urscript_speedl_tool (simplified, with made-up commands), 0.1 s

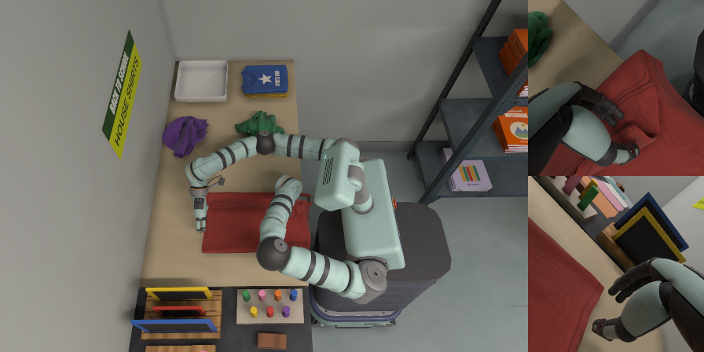R -235 1265 563, -2 98 -19, -4 -19 -98, 34, tips 13 16 105, 18 63 105, 3 63 105. L 77 1299 638, 2 93 -38, 4 -38 -93, 34, tips 13 -16 104, 18 -62 106, 4 -63 105. Base. Camera 2129, -1 86 52, 100 1 0

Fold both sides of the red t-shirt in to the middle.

right: speedl(in_tool([0.009, 0.047, 0.000, 0.21, 0.01, -0.01]), a=5)
right: rq_move(148)
right: set_thumb([0.000, 0.000, 0.000])
right: set_index([0.000, 0.000, 0.000])
right: set_middle([0.000, 0.000, 0.000])
left: speedl(in_tool([-0.003, 0.082, 0.014, 0.00, 0.00, 0.00]), a=5)
left: rq_move(147)
left: set_thumb([0.000, 0.000, 0.000])
left: set_index([0.000, 0.000, 0.000])
left: set_middle([0.000, 0.000, 0.000])
set_base([0.000, 0.000, 0.00])
